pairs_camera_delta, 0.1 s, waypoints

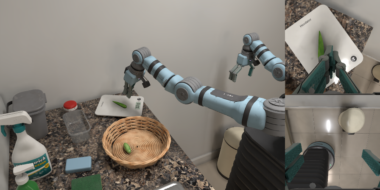R 565 -97 1346, 1 84 55, 91 -23 35, 120. L -69 -10 1114, -28 64 71, 65 -42 64, 0. Camera 686, 0 -84 -55

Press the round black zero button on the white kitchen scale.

R: position x=+0 y=+0 z=+1 rotation rx=+0.0 ry=+0.0 rz=+0.1 | L: position x=+42 y=-9 z=+53 rotation rx=+1.0 ry=+3.0 rz=+3.9
